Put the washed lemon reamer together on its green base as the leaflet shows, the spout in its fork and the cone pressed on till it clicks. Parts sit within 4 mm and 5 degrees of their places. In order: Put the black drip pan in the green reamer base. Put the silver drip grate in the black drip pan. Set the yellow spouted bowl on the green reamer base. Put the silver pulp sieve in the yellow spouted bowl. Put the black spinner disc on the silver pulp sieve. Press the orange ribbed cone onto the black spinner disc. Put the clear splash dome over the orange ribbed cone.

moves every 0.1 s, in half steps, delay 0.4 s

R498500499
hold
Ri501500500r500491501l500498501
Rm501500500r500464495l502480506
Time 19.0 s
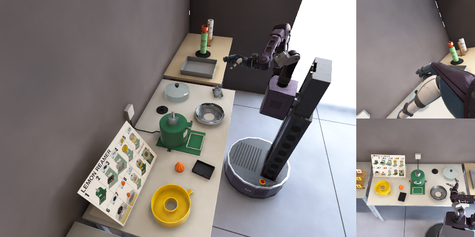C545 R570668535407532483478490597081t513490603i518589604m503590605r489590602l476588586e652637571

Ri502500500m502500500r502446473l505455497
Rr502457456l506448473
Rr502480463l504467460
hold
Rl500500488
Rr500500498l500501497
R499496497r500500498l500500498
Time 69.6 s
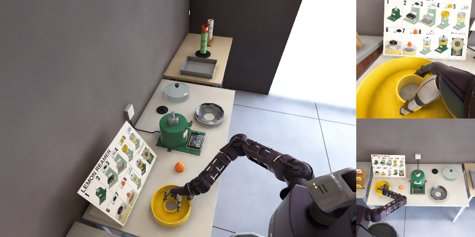C545 R486757362465581452420501560064t512500606i520577605m505576605r492534553l482533548e570703410

R500450500r500500498l500500498
R501442498
R501442498t503528499r499500498l500500498
R501454498
R501474498
R501488498r500501499l500501499
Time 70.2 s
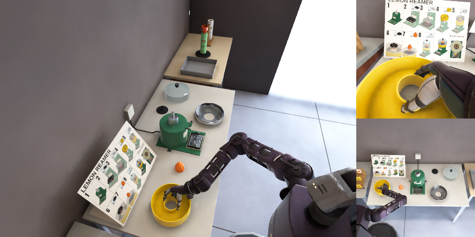C545 R486751362465581452420501560063t512500605i520576606m506576605r492533550l483533546e570699411

hold
hold
hold
R503484511502504501500r500501499l500501499
R503468525502508501500e509478513
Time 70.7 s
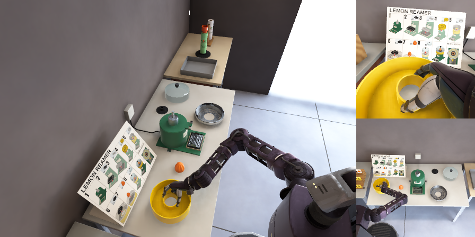C545 R486743362465581452420501560063t513500605i520576606m506575605r492534548l482534543e570696412

R503448544501514498500e513462520
R503432556501518498500e518454523
R503418570501522498500e526448526
R504414573500522500500i498485499r500501499e530450524
R504412576500522500500e529448521
R504412576502524501500
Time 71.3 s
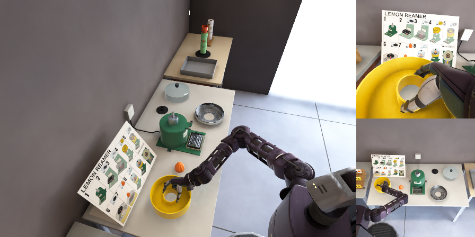C545 R486735370462581456425501567063t513500605i520576606m506575605r492535547l482535543e573690416

R504412576503524499500
R503412575501524498500
R503410578501524498500
R503410578502524501500
R504416583503524499500
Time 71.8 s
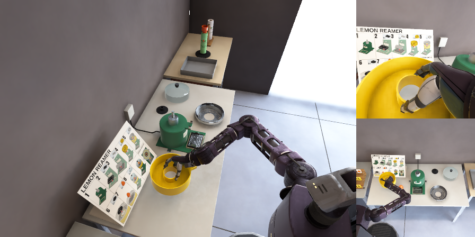C545 R487714390454581465440500580063t513500605i520576605m505575605r492536547l482535542e580678421

R505426586503524499500e511466502
R504438595501526498500e512472503
R504452602502526501500e511478502
R503470608502526501500
R504486611502526501500
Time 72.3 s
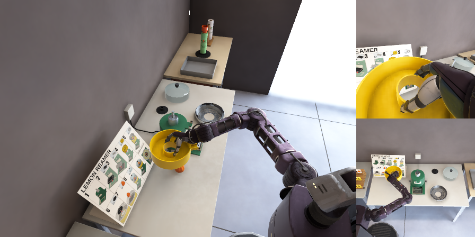C545 R487695408449582475456500590063t513500605i520576605m505575605r492536547l482535542e583669422

R504500611503526499500
R504512611503526499500
R505518609503524499500
R505518609502524501500
R504520611502524501500e471502489
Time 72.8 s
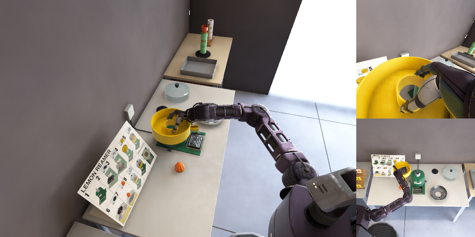C545 R488687439445582488479500598063t513500605i520576605m505575605r492536547l482535542e584667422

R502528605503524499500t500528499i499485500
R503548578503518499500
R503570544503510499500
R501570517
R501556503502502501500
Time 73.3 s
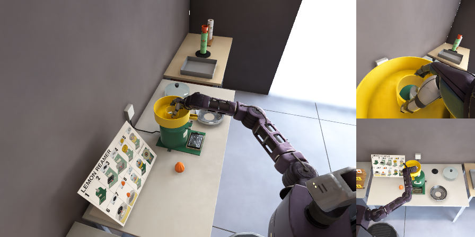C545 R488692465444583498497500600063t513500605i520576605m505575605r492536547l482535542e577668420

R500528496
hold
R502498497
R502498497
hold
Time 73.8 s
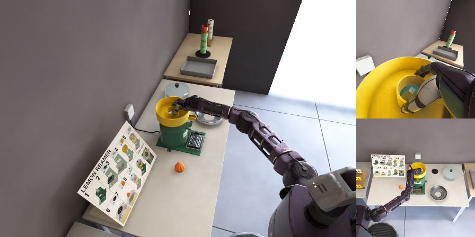C545 R489707474444583503503499600063t512500605i520575606m505575605r492536547l482535542e574674419

R500502496
R502512494501502498500
R502524494t503528499
R503532495
R502536497
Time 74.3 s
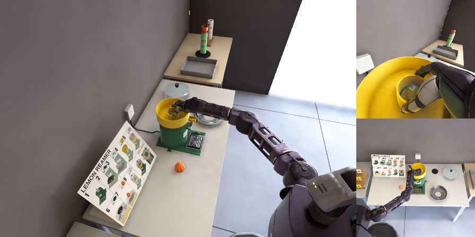C545 R489708474444583503503499600063t512500605i520575606m505575605r492536547l482535542e574675419

R502538497
R502530497
R502522497
R502510497
R502504497
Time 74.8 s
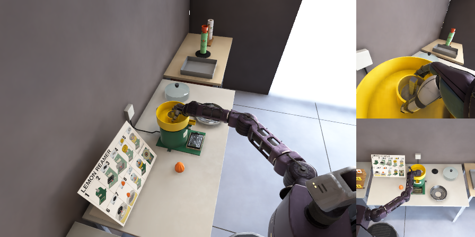C545 R489715473444583504504498600063t513500605i520576606m505575605r492536547l482535542e574678419

hold
hold
Rt500514501i499492500m500492499
Rt499500500i499500500m500499500
Rt500498500i500502500m500502500
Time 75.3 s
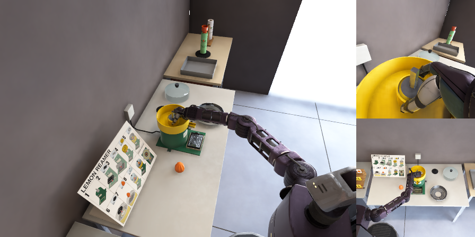C545 R489720473444583504504498600066t513498605i520577605m506576605r492536547l482535542e574680418

Rt500496500i500504500m500504500
Rt500494499i500507500m500511500r500500501l500500501
Rt500493498i500507500r500498505l500498504
Ri500506500m500506500r500499504l500499503
Rt499499500r500498504l501498503
R501492498t499502501r500499504l501500504
R501480498e498482503
R500462496r500501503e502478504
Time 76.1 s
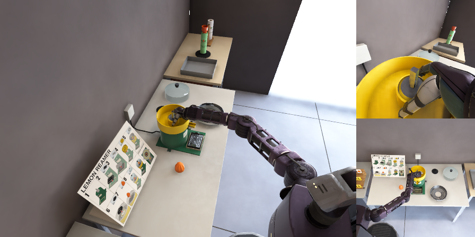C545 R489720473444583504504498600081t513490603i520586605m506587606r492534551l482533546e574680418

R502444497r500500501l500500501
R502434497r500500501
R501430498
R501438498l500500501
R501450498
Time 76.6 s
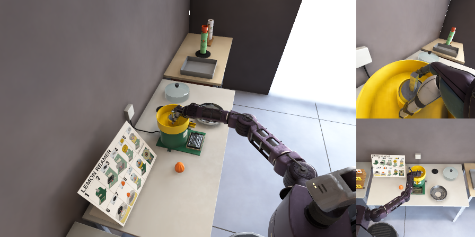C545 R489712473444583504504498600081t512493604i520585606m506587606r492534555l482533549e574677419

R502468497
hold
R501494498
hold
hold
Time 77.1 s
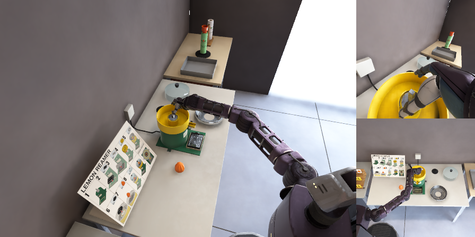C545 R489701473444583504504499600081t512493604i520585606m506587606r492534555l482533550e574671419

R500498496
hold
hold
Rt500499500i499502500m499500500r500499504l500499501
Rt500498500i498503499m499501500r499502522l501498512
Rt500497499i498503499m498502500r498524543l499508532
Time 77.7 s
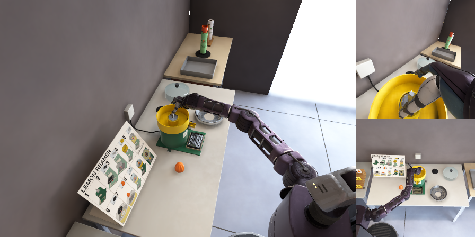C545 R489700473444583504504498600081t512493604i520585606m506587606r492534555l482533550e574671419

Rm498503500r496548542l495536538
Rr498549524l493554523
Rr500530506l495543505
Ri500501500r501515498l499522495
Rr501509498l500508496
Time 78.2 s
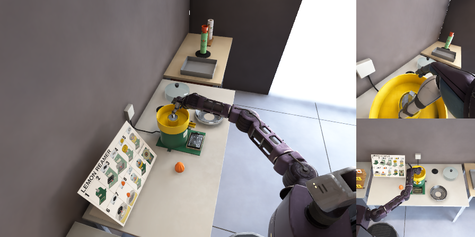C545 R489700473444583504504498600081t512490603i518588604m504589606r490553598l481541583e574671419

R512498500501500498500t500516502i500488501m500488500r500493498l501479503
R527498505506500494500l500494503
R553498514514500490500t500514500i500488500m500489499r500489500l501494503
R575496524518498486500t500509499i500490499m500489499r500488500l500491500
R592498530523498482500t500510500i500489500m500488500r500487500
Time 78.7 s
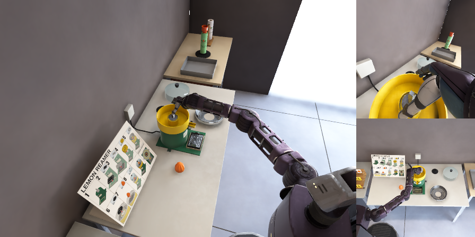C545 R489700473445583504504498600081t512492604i518586605m503587606r490586602l476581589e574671419

R603500532526496481500t500514500i500488500m500488500r500488500e590496521
R607506532530496479500i500488500m500488500r500489500l500497500e592498515
R607518532530498479500t500504500i500497500m500499500r500496500l501500500e589502509
R601536531529498476500t502518495i499490498m500495499r500496500l500497500
R595554529532498475500t500504499i500497500m500499500r500498500
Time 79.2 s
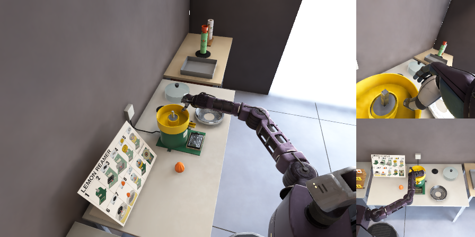C545 R508700480455588518502481598041t512513605i518566605m503567605r490565602l477563592e591671424

R586570525532496475500t502518495i500489498m500493499
R573584522531496477500t499493502i500502501m500497501
R564594519528498478500t500504499i500497499m500498499
R559602516527498479500t499489503i500505501m500500501
R554600515526498481500
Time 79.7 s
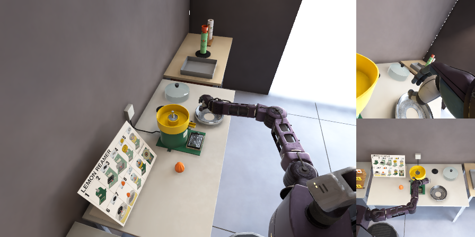C545 R535713489474587543492454588012t514531602i518553604m503559605r490558602l477560592e610674425

R546594513525498483500
R534582510518498486500
R519564503511498490500t500499500
R507540500505500496500
R501518498
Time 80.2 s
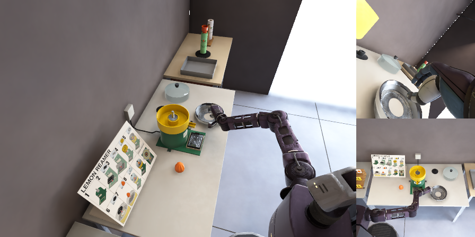C545 R548735494486579560482439577023t513522605i518557605m503558606r490558602l476560592e612681424

hold
hold
hold
R500512496
R500530496e482510498
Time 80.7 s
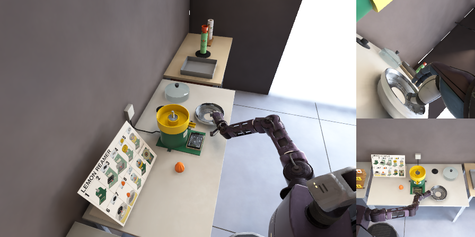C545 R551744495489576564479436574024t513521605i518557605m503558606r490558602l476560592e608685423

R500542496
R499542497
R500538496
R501526498
R499512497
hold
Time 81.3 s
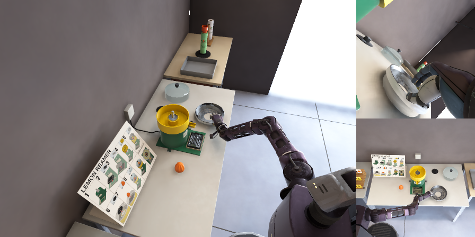C545 R551752495489576564479436574024t513521605i518557605m503558606r490558602l476560592e604689423

hold
hold
Rt500505500i500495500m500494500r500495500l500495500
hold
Rt500505500i500495500m500494500r500495500l500495500
R501498498t500505500i500495500m500494499r500495500l501495500
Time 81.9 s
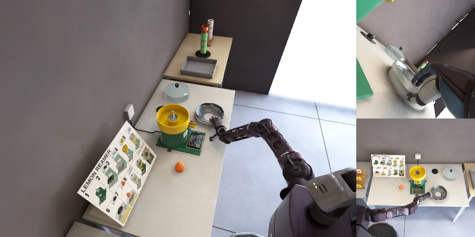C545 R551755494489576564479436574024t513521605i518557605m503558606r490558602l476560592e603691422

Rt500505500i500495500m500494500r500495500l501495500
Rt500505500i500495500m500494500r500495500l500495500
Rt500505500i500495500m500495500r500495500l500495500
Rt500501500i500494500m500495500r500495500l500495500
Rt501516493i499491496m501496497r500493500l500494500
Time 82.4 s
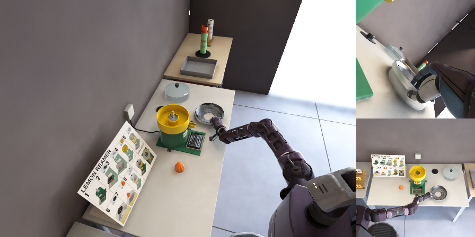C545 R551755494489576564479436574008t513528605i518550605m503549605r490550602l477552592e603691422

Rt504532483i499483491m501492495r500495500
Rt507541471i498477486m501489492r501493497
Rt506538473r502491495
R501488498t506537474i502476487m501487493r502491495l500499500
R501474498t504535476m500487493r501493496
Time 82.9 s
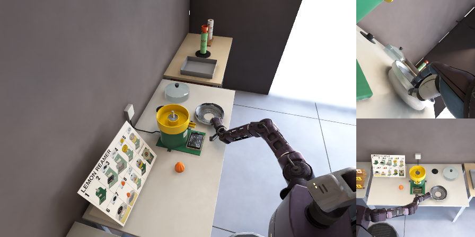C545 R551755494489577563479436574000t513534604i514546605m504544605r489545604l476543592e603691422

R499458497i499476486
R499442497
R499440497
R501448498
R501464498
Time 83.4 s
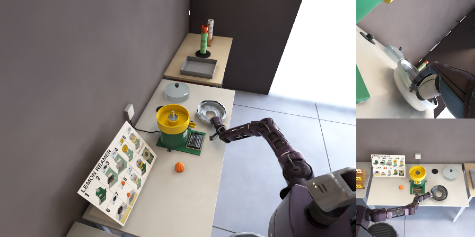C545 R551752494489577563479436574000t515536603i517547605m504543605r490542602l476542592e605689423

hold
hold
Rt501534477i499475486r501496498
hold
R500494496
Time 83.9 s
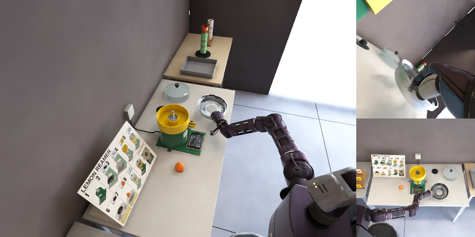C545 R551741494489577563479436574000t516536603i517546605m505543605r490542602l476542592e610683424

R494478491503498499500
R487458487501494498500
R476432478501490498500
R469412471499488497500
R465396466499486497500
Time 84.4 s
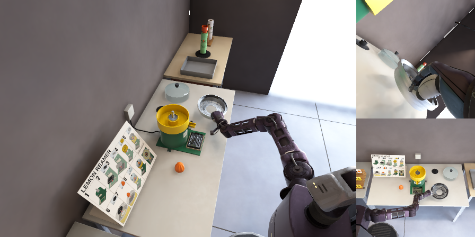C545 R550739494489577563478436574000t516536603i517546605m505543605r490542602l476542592e610683424

R463388465498484496500
R461388464498484496500t500534477r500495497
R457390463499482494500
R448394455499482494500
R440404448498482496500
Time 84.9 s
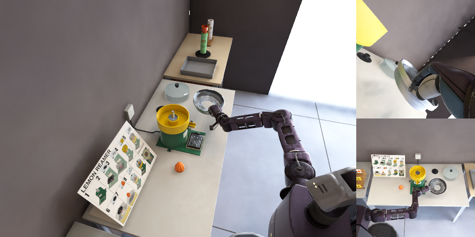C545 R542717487484579560468439572000t516536603i517546605m505543605r490542602l476542592e618676424

R428422438498482496500
R420438431498482496500t499533478r501494497
R415460425498482496500
R410476422499482494500
R406490420500482496500
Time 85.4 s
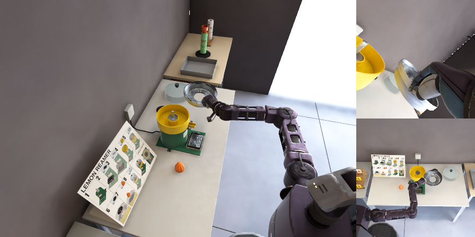C545 R529696476479581555456442569000t515536603i517546605m505543605r489542601l476542592e616672424

R408496421499484497500
R416510426498486499500
R431524437498488499500t498533478i498475485r502493497
R459538460e466484498
R485540483e485484498
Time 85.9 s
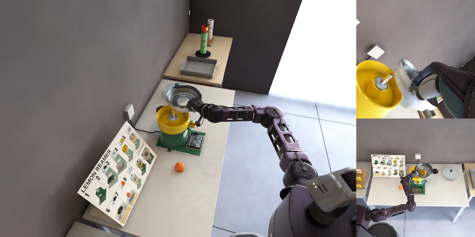C545 R507690458475583549444446563000t515536603i517546605m505543605r489542602l476542592e599672425

R500524496e500494500
Rt498533478i498476486r502491495e504506500
hold
hold
hold
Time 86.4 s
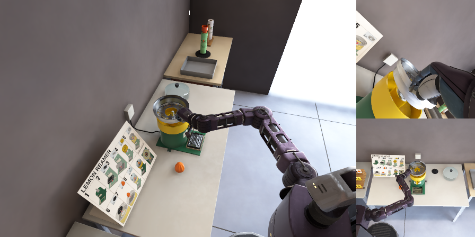C545 R497699449473584547440447561000t515536603i518546605m505543605r489542602l476542592e590672424

Rt497533478i498475485
hold
R504496498
hold
hold
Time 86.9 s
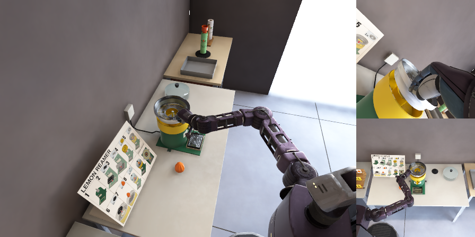C545 R497699449473584547440447561000t515536603i517546605m505543605r489541602l476542592e591672424

hold
R501494498497500498500
R501492498492500495500
R503490499487500494500
R503492499487500494500r502491495
R504502498492500497500
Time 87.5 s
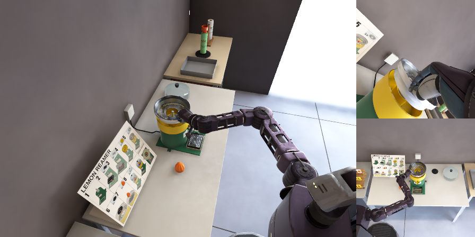C545 R497699449473584546440448561000t515536603i518546605m505543605r489541602l476542592e591672424

R502512497
R500516500r504489494
R500514504
R500520500508500503500
R503524492513500506500r504493496
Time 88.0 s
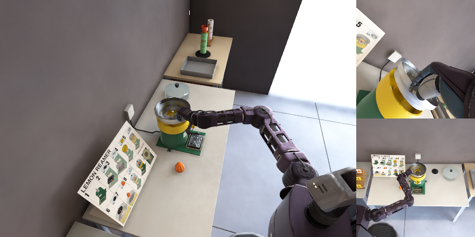C545 R498699449477590538438456565000t515536603i518546605m505543605r488541602l476542592e590671424

R504516490
R503506495505500503500
hold
hold
Rr500494496
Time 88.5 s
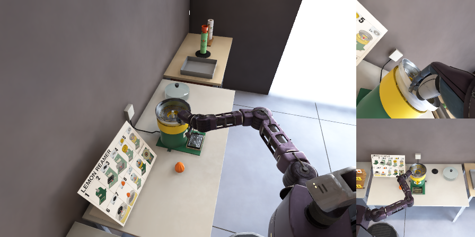C545 R497704450475587542439452563000t515536603i518546605m505542605r490540602l476542592e591674424

R501498498499500502500
R499498497496500507500
R499506497495500508500r502491495
R499518497497500508500
R499524497498500506500
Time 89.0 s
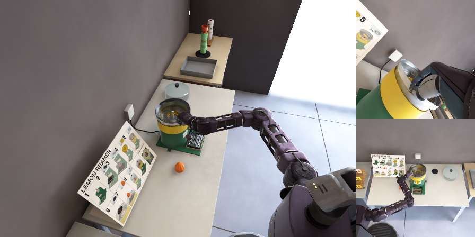C545 R497705449475587543439451563000t515536603i518546605m504542605r490540602l476542592e591674424

R501524498l501498499
R501516498499500502500
hold
hold
hold
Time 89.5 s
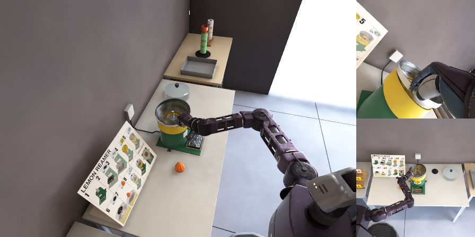C545 R497708449470587540442450564000t514535603i518545605m504542604r489540601l476543592e592676424

R500498500497500498500m500491495
R498498499490500496500
R497498501487500494500
R497498501487500494500m502495497
R497498501490500496500
